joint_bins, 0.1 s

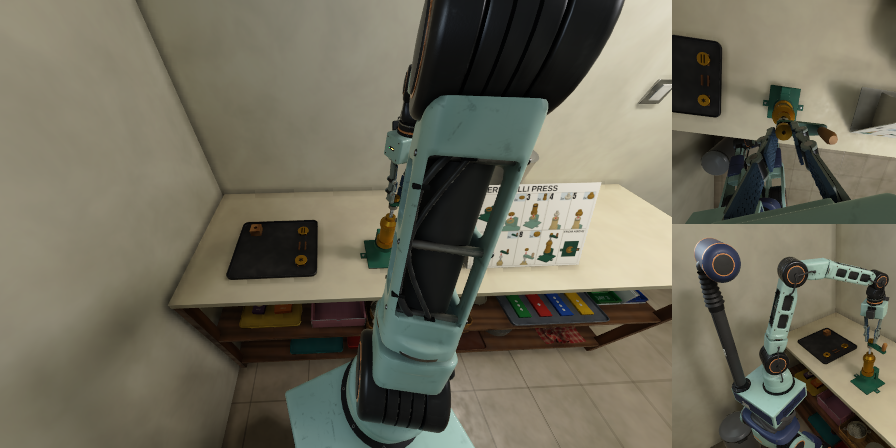R joints 29 14 -5 98 1 67 142, 416 -256 1098, 1 -1 -100, 6 -100 1, 25. Torso joints 358. Base. Head -22 45. Camera -5 104 1497, 66 -27 -71, -38 -93 0

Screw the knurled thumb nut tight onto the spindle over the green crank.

125 128 124 129 129 127 154 25 128 128 128 128 128 128
